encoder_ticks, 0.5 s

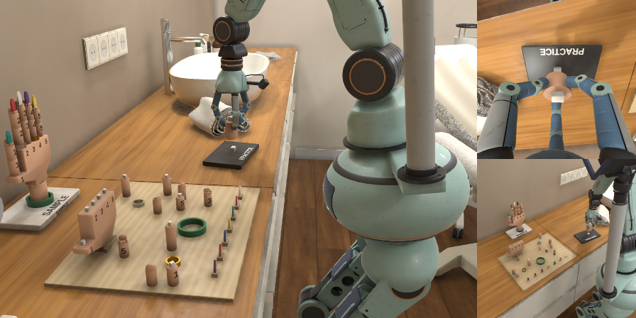R joints 24 12 128 6 33 -77, 323 -153 99, 0 0 -100, 66 75 0, 31, tips 0 -22 145, 21 12 146, -20 11 146. Torso joints 272. Base. Camera 150 1108 482, 12 -93 -36, -99 -12 -1
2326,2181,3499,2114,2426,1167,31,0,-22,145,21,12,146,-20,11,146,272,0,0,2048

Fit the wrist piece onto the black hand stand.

2329,2189,3504,2126,2415,1147,16,-1,2,132,-15,-6,120,16,-6,121,272,0,0,2048
